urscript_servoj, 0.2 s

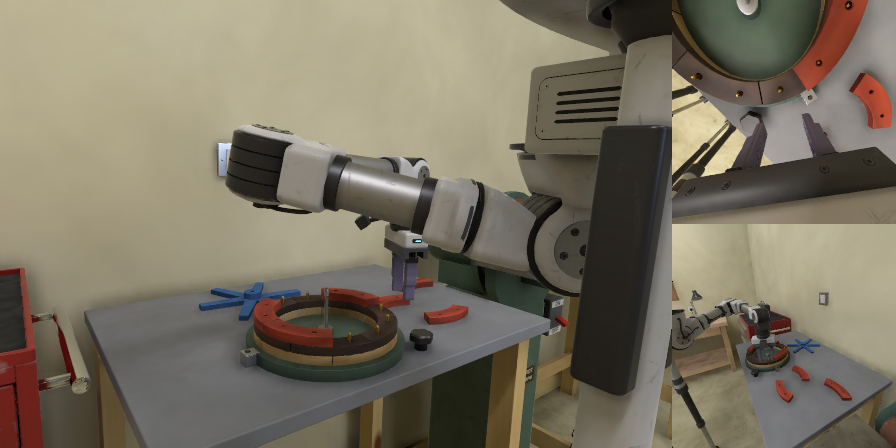R joints -48 102 86 128 78 86 33, 596 -107 95, 0 0 -100, 92 -39 0, 50. Torso joints 643. Base. Camera -7 499 351, 80 -58 -15, -59 -81 3
servoj([-0.8458, 1.7725, 1.5034, 2.2413, 1.3685, 1.5010, 0.5725])
rq_move(139)
set_torso([0.643])
set_base([0.000, 0.000, 0.0000])

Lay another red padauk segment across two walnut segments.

servoj([-0.6644, 1.7970, 1.5329, 2.1654, 1.3606, 1.4739, 0.3159])
